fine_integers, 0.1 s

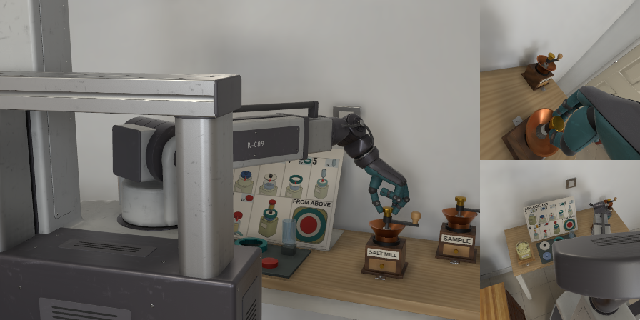R 552 -398 164, 0 1 -100, 20 -98 -1, 20, tips 15 29 122, 25 64 123, 6 65 123, -8 29 70, -16 30 61. Base. Camera -942 -459 594, 94 28 -21, 29 -96 0
55155,-39850,16426,-31119,-3092,-53,1992,1504,2925,12165,2473,6364,12304,643,6469,12250,-802,2905,7027,-1607,3027,6050,0,0,0

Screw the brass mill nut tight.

55171,-39903,16530,-31074,4548,117,543,1704,4325,11765,2271,5353,12107,618,5829,12032,-802,2805,6627,-1555,3073,5903,-4,0,2
